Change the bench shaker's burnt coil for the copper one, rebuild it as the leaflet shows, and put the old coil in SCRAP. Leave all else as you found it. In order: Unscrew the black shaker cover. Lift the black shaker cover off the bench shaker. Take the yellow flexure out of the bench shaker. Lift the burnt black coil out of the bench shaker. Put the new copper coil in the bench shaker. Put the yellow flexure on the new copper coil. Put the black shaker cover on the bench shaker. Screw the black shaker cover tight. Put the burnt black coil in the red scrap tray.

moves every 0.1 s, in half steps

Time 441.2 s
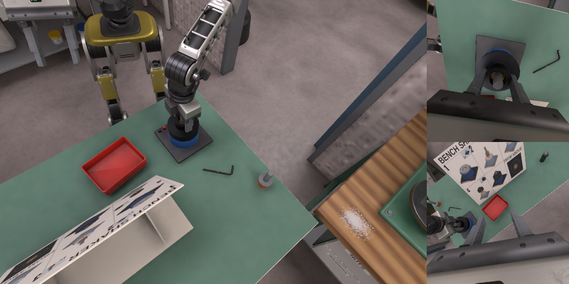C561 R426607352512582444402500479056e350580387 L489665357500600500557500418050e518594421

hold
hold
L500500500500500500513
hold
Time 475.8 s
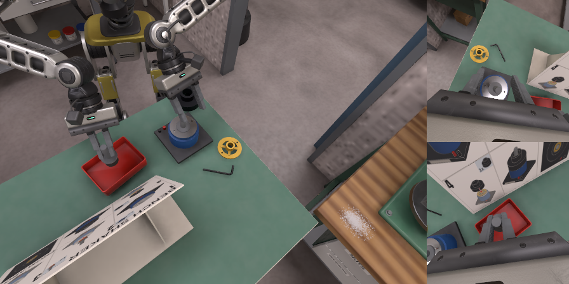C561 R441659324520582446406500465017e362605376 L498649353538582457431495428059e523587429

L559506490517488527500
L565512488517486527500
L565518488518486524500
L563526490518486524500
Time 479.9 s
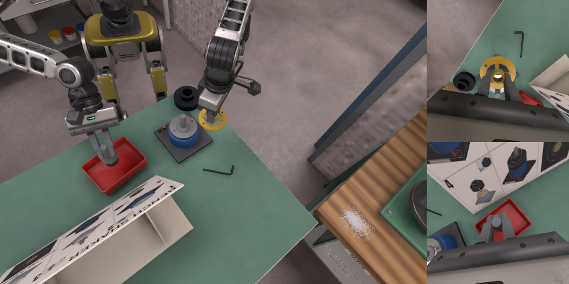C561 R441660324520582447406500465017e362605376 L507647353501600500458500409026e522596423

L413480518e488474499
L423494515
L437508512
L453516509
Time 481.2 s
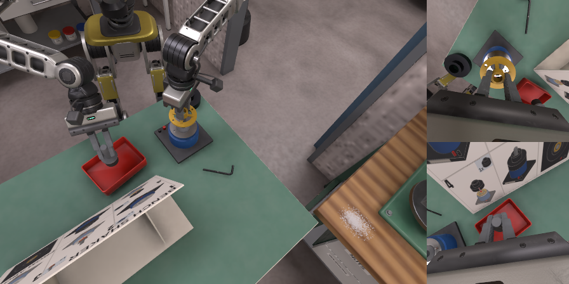C561 R441660324520582446406500465017e362605376 L489653357501600500459500409026e520595422

L500514500
L500510500
L500508500
hold
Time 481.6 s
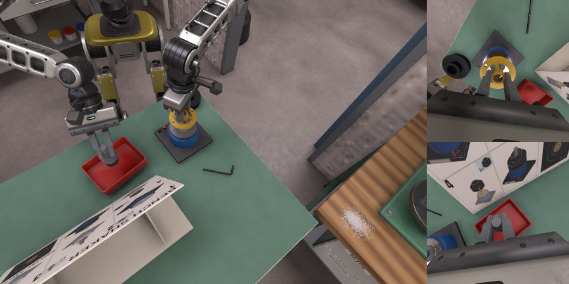C561 R441660324520582446406500465017e362605376 L489655357501600500459500409026e520596421

hold
hold
L500520500
L500540500
L502548500e502516496
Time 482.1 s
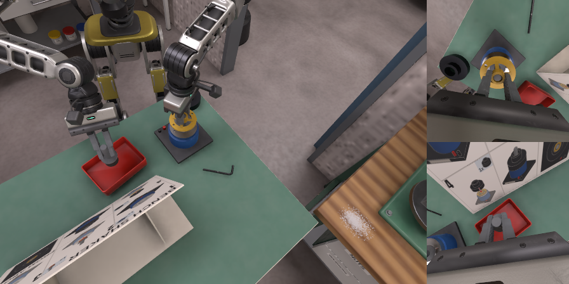C561 R441660324520582446406500465017e362605376 L489659357501600500459500409026e520598421

L500542500e500512496
L498532500
L500522500
L500512500
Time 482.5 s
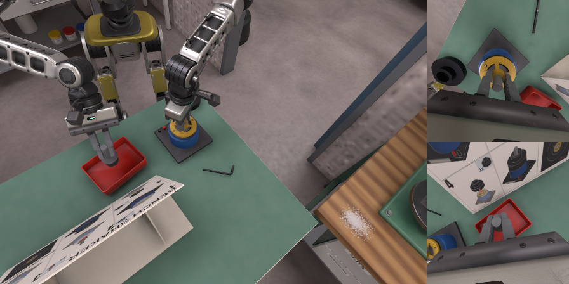C561 R442660324520582446406500465017e362605376 L489667357501600500459501409026e520601420

hold
hold
L500500500500500500532
hold
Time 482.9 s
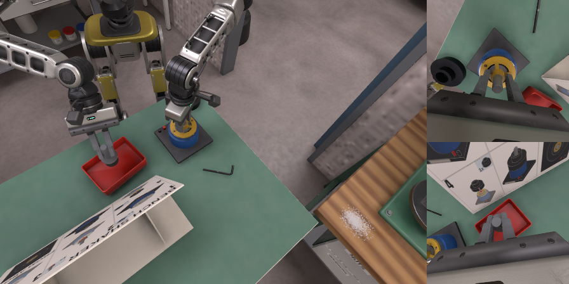C561 R441660324520582446406500465017e362605376 L489667357501600500459500409050e520601420

hold
hold
L500488500
L500464500
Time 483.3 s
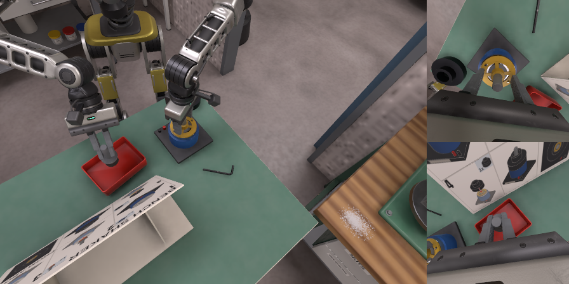C561 R441660324520582447406500465017e362605376 L489665357501600500459501409058e520601421

L501442506500498500500
L500428522
L501438548500496500522e525462536
L501468578500494500500e545470556
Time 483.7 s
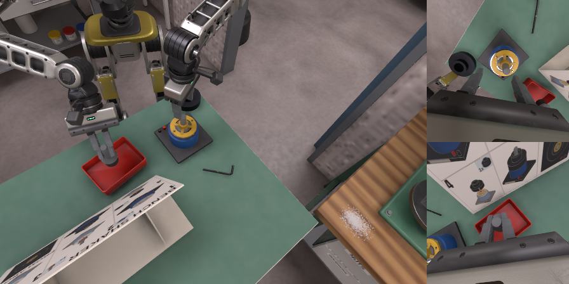C561 R441660324520582447406500465017e362605376 L489652364501600500461500408078e523594425

L503498596500494500500e554486563
L503518600502494502500e552500561
L501532596502494502500e548510558
L500544588500494500500e541516552
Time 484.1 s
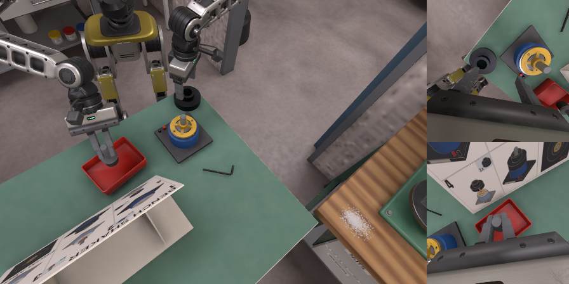C561 R441659324520582447406500465017e362605376 L489657385500600499465500406080e535593439

L501554572500496500500e532518541
L501558552502496500500
L501554532
L500542516502498502500
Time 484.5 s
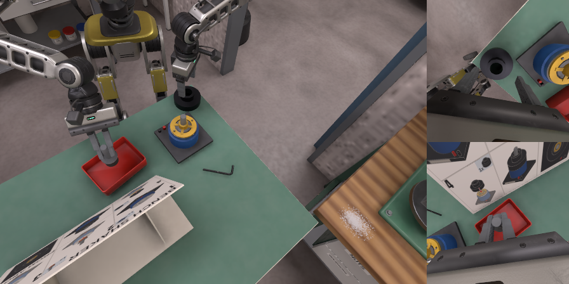C561 R441660324520582446406500465017e362605376 L490668396501600500468500405080e540598445

L501528506500498502500
L500512502
hold
hold
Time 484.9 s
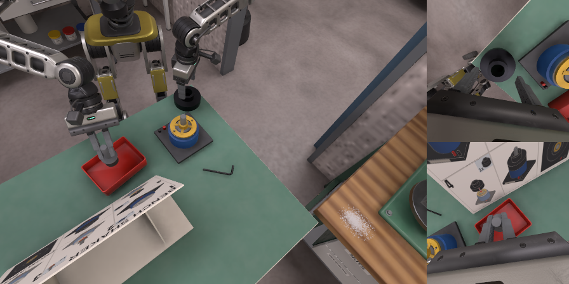C561 R441660324520582446406500465017e362605376 L490671396500600500468500405080e540599445

L500512500
L500528500
L500536500
L502536500500500498486
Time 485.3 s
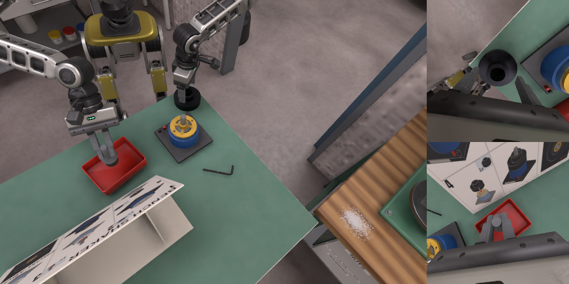C561 R441660324520582447406500465017e362605376 L490677396500600500468500405079e540602444

L500530500
L500520500500500500500
L500510500
hold
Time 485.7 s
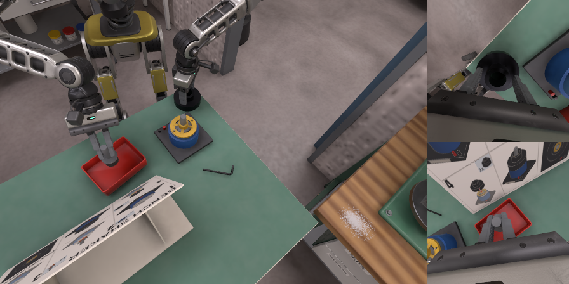C561 R441660324520582446406500465017e362605376 L490681396500600500469500405066e540604443

hold
L500500500500500500460
L500500500500500500460
L500500500500500500460
L500498500500500500490
L500498500500500500490
L500500500500500500490
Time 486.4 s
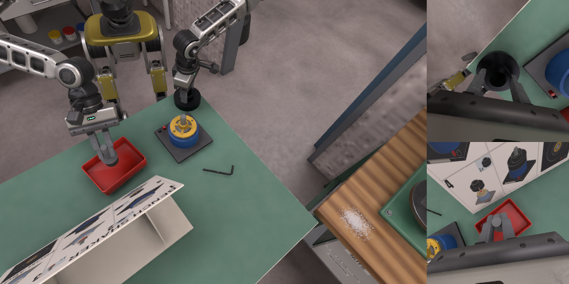C561 R441660324520582446406500465017e362605376 L490681396500600500469500405051e540604443

hold
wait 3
L500474500
L500446500e501472512
L498422498500494500500e499464514
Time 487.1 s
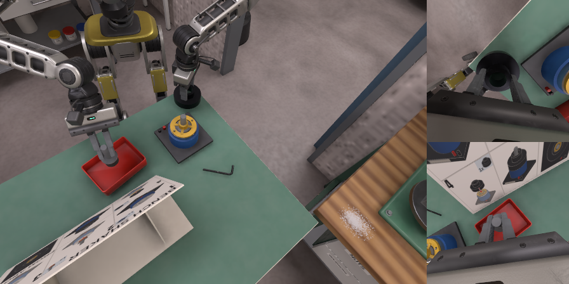C561 R442660324520582447406500465017e362605376 L490675396500600500468500405051e540601444

L498410496500488500500e497462514
L501412488500478500500e493464509
L500420478500468500500e488466499
L499430466500464500500e481470486
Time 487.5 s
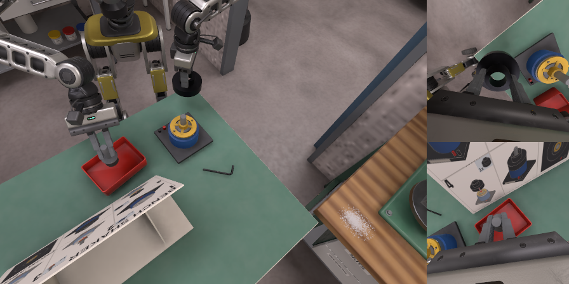C561 R442660324520582446406500465017e362605376 L490656393500600500484500401051e539593446

L498438454500464500500e476470476
L499448442500464500500
L498456436500464500500
L498466432500464500500
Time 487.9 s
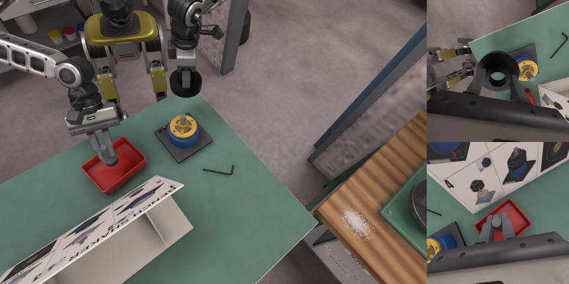C561 R441660324520582446406500465017e362605376 L489644381500600501512501401051e532588439

L499474430500464498500
L499484430498464498500
L497492430498464500500
L498504436498464500500e458500460
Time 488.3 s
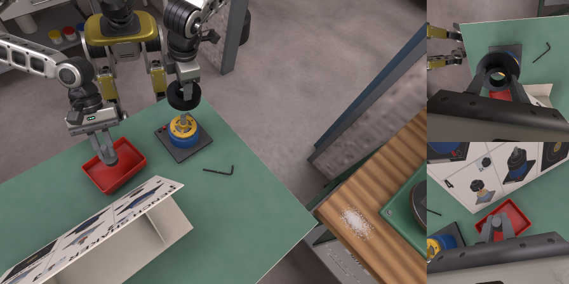C561 R441660324520582446406500465017e362605376 L489641366500600501540501408051e523587429

L499514444500466500500
L500520462500470498500
L500524480498476498500
L501516494498488500500
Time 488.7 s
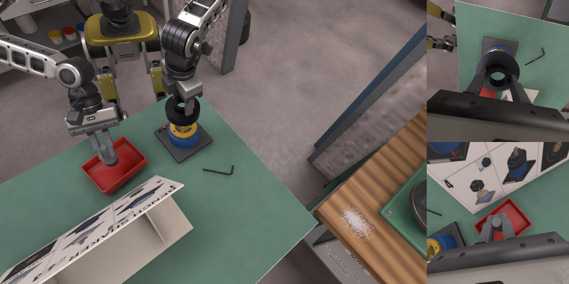C561 R441660324520582447406500465017e362605376 L489645357500600501560500420051e517588423

hold
L500498500500500500500
hold
L500502500
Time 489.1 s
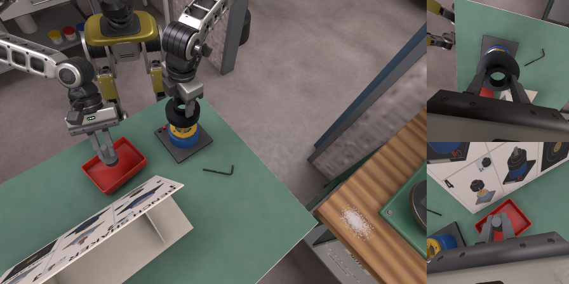C561 R441660324520582446406500465017e362605376 L489645357500600500561500420051e517589423

L500522500
L500544502
L500556500
L500558500
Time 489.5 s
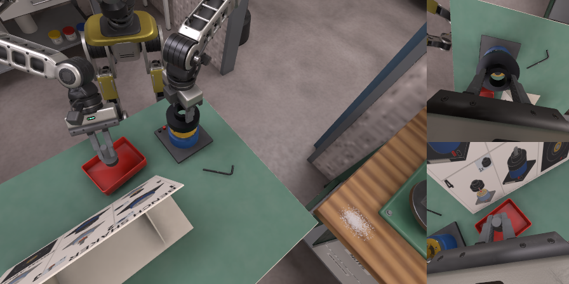C561 R442660324520582447406500465017e362605376 L489654357500600500561500420051e519593422

L500554500e501518494
L500542500
L500526500
L500516502
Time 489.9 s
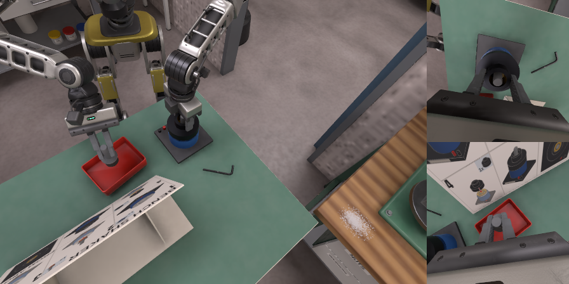C561 R441660324520582447406500465017e362605376 L489663357500600500560500420051e519596421

L500508502
hold
hold
L500502498500546500500
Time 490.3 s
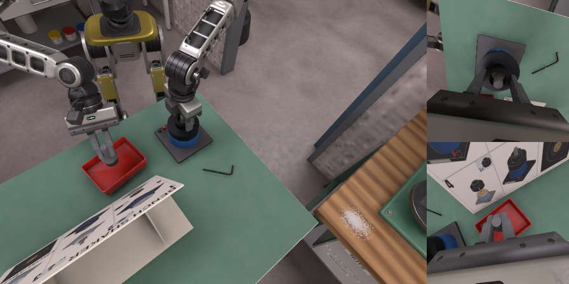C561 R441659324520582446406500465017e362605376 L489664357500600500560500420050e519596421

L500502498500594500500
L500502498500610500500e502510498
L500502498500610500500
L500502498500612500500
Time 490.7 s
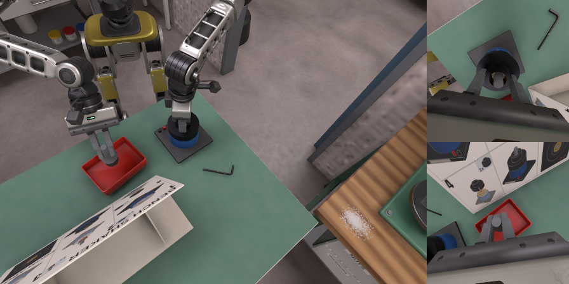C561 R441659325520582446406500465017e362605376 L489664357500600500489500401050e520599421

L500502498500612500500e502510498
L502502498500612500500
L502502498500612500500e502506500
L502502498500612500500
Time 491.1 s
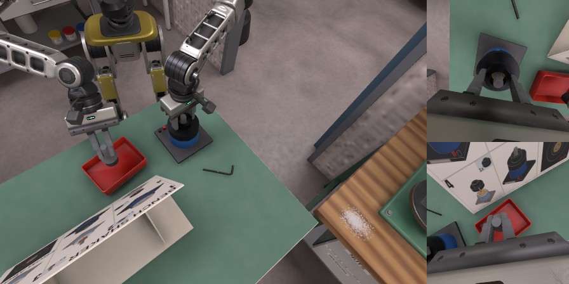C561 R441659324520582446406500465017e362605376 L489664357500600500419500442050e521601421

L502502498500612500500
L502502498500612500500e502512498
L502502498500612500500
L502502498500612500500e500506498
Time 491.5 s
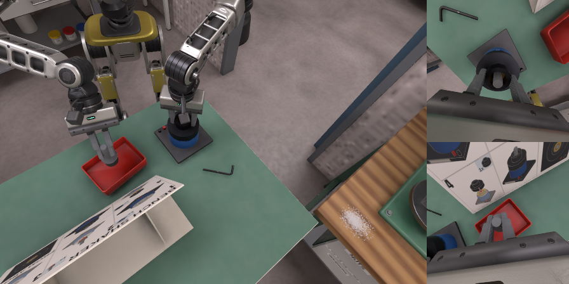C561 R441660325520582446406500465017e362605376 L489664357500600500402500522050e522603421

L502502498500612500500
L500502498500612500500
L500502498500612500500e500506498
L500502498500612500500
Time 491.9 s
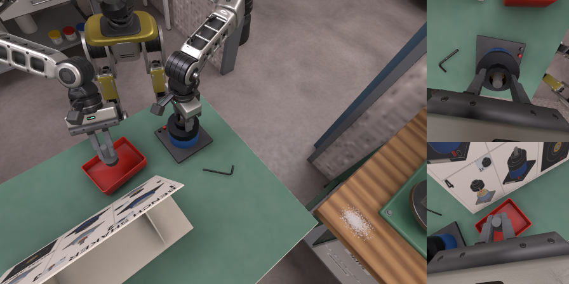C561 R442659324520582446406500465017e362605376 L489664357500600500452500587050e522605421

L500502498500612500500
L500502498500612500500e500506498
L500502498500612500500
L500502498500612500500
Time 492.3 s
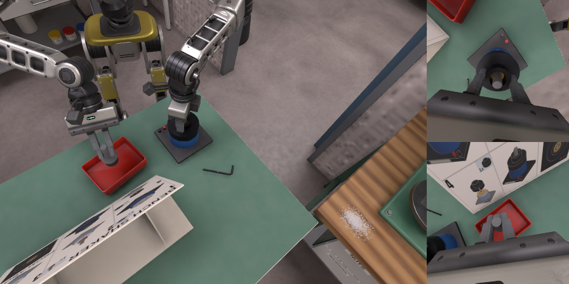C561 R441659324520582446406500465017e362605376 L489664357500600500533500594050e522606421

L500502498500610500500e500504500
L500502498500610500500
L500502498500612500500
L500502498500612500500e498506496
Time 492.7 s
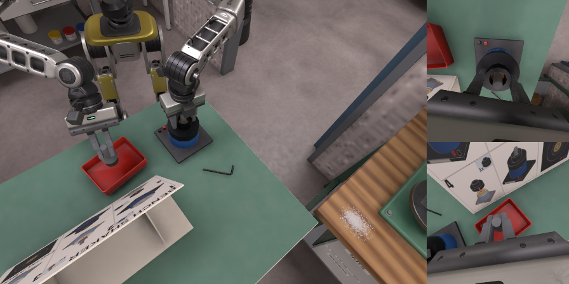C561 R441660324520582446406500465017e362605376 L489664357500600500592500538050e522608421

L500502498500604500500
L500502498500564500500
L500502498500522500500
hold
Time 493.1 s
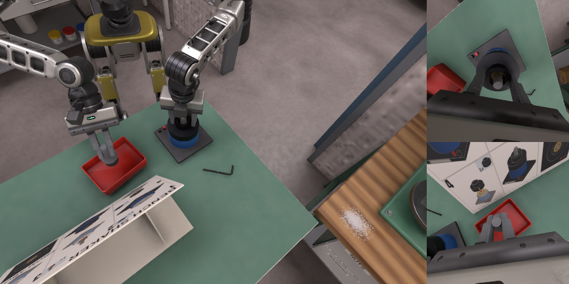C561 R441659324520582446406500465017e362605376 L489664357500600500599500490050e522608421

L500502498500502500500
hold
hold
L500504498500500500513
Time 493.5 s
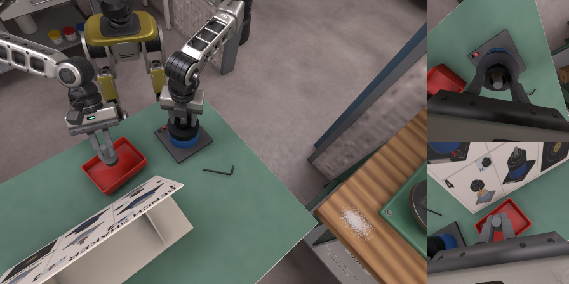C561 R441659324520582446406500465017e362605376 L489664357500600500599500489050e522608421

hold
hold
hold
L500498500500492500500
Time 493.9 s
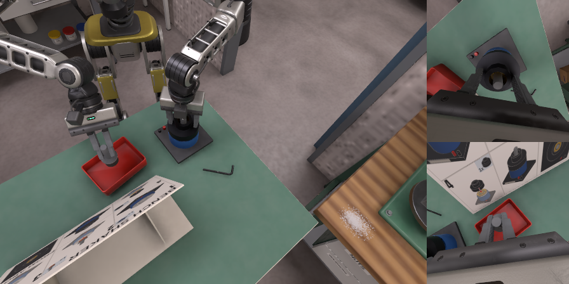C561 R441660324520582446406500465017e362605376 L489665357500600500599500489063e522609421

L500498500500450500500e498492498
L500496500500406500500
L500496500500386500500e500492502
L500500500500382500500
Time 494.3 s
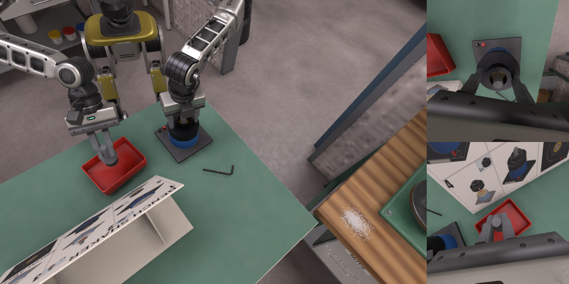C561 R441660324520582446406500465017e362605376 L489664357500600500589500546063e522607421

L500500500500382500500e498492498
L500500500500382500500
L500500500500382500500
L500500500500382500500e498490500
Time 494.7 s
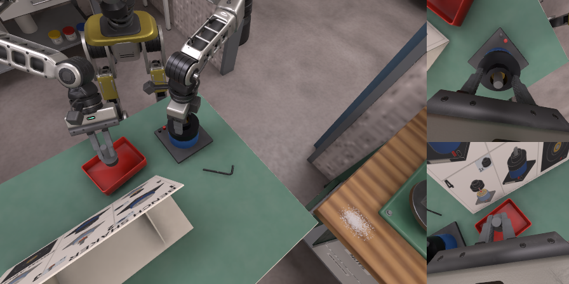C561 R441659324520582446406500465017e362605376 L489664357500600500519500598063e522606421

L500500500500382500500
L498498500500382500500
L500500502500382500500e498490500
L500500500500382500500
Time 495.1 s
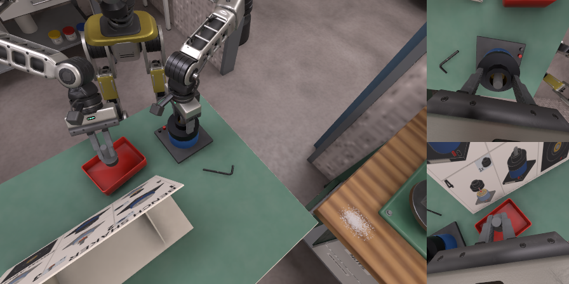C561 R441660324520582447406500465017e362605376 L489664357500600499435501576063e522604421

L500500500500382500500
L500500500500382500500e496490498
L500500500500382500500
L500500500500382500500
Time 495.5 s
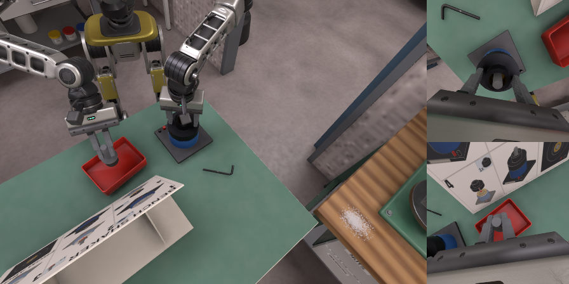C561 R441660324520582446406500465017e362605376 L489664357501600500400501496063e521602421

L502500500500382500500e496488500
L502500500500382500500
L500498500500382500500
L500500502500388500500e498492500
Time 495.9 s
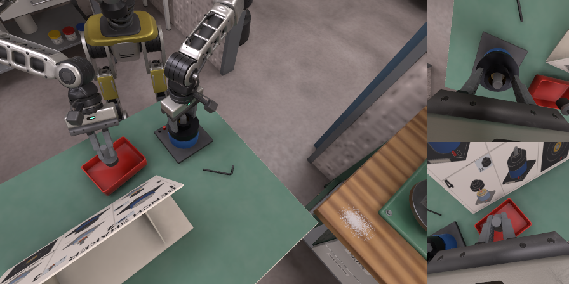C561 R441660324520582446406500465017e362605376 L489664357501600500441501419063e520601421

L500500500500408500500
L498500500500432500460
L498500500500464500460
L500500500498490500460
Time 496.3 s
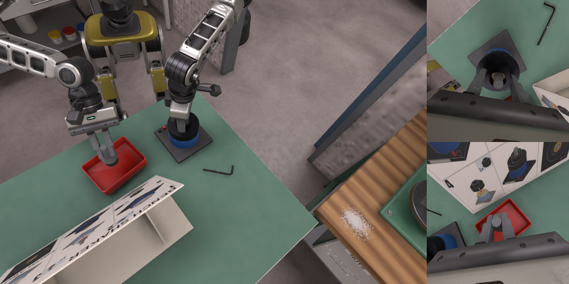C561 R442659324520582446406500465017e362605376 L489664357500600501489501401050e520599421

L500500498498498500490
L500500498498508500490
L500500498498548500490e500498500
L500500498498590500500
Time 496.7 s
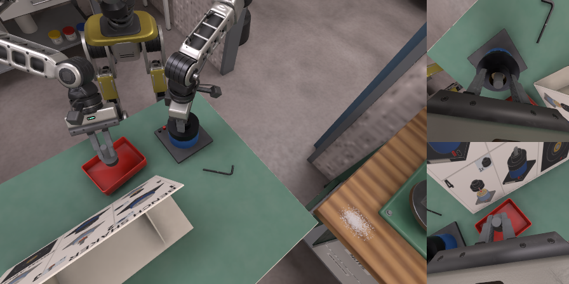C561 R441660324520582446406500465017e362605376 L489664357501600501475501403050e520599421

L500500498498610500500
L500500498498612502500e504508500
L500500498500612502500
L500500498500614502500
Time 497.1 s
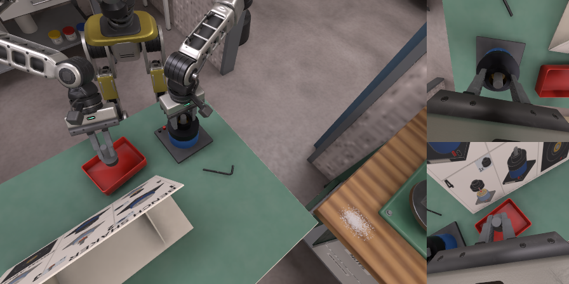C561 R441659324520582446406500465017e362605376 L489664357501600500411501455050e521601421

L500500498500614502500e504508502
L500500498500612502500
L500500498500612502500
L500500498500612502500e502506500
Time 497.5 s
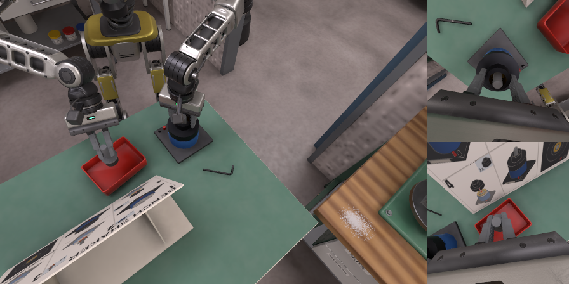C561 R441659324520582446406500465017e362605376 L489665357501600499408501538050e522604421

L500500498502612502500
L500500498502612502500
L500500498502612502500e502508502
L502500498502612502500
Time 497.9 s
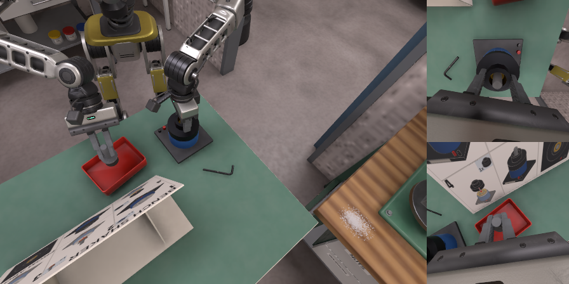C561 R441659325520582446406500465017e362605376 L489665357501600499468501595050e522605421

L502500498502612502500
L502500498502612502500e500504500
L502498498502612500500
L502498498502612500500
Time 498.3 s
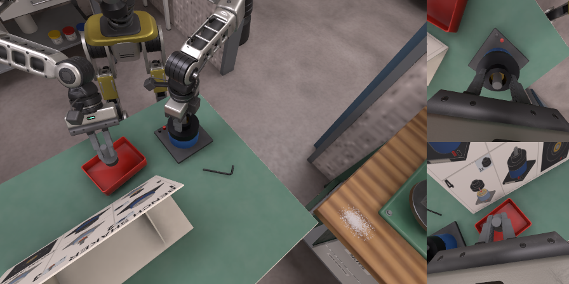C561 R441659325520582446406500465017e362605376 L489665357500600499550501586050e523606421

L502498498502614500500e498502498
L502496498502614500500
L502496496502612500500
L500496496502604498500
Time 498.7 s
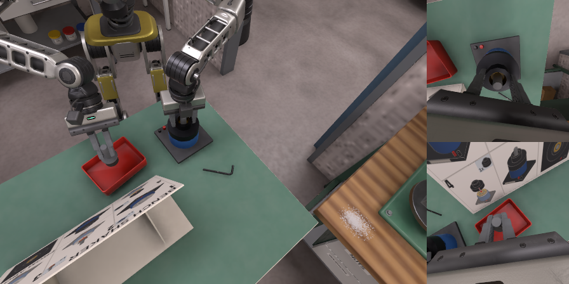C561 R442659324520582446406500465017e362605376 L489665357499600500598501518050e523608421

L500494496500564498500
L500494496500522498500e496492498
hold
hold
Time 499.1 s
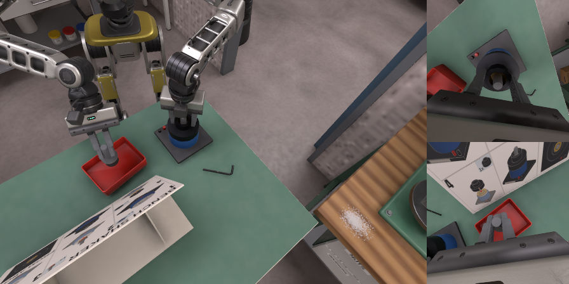C561 R442660324520582446406500465017e362605376 L489665357499600501599501489050e522608421

L500494496500500498513
hold
L500496498
hold
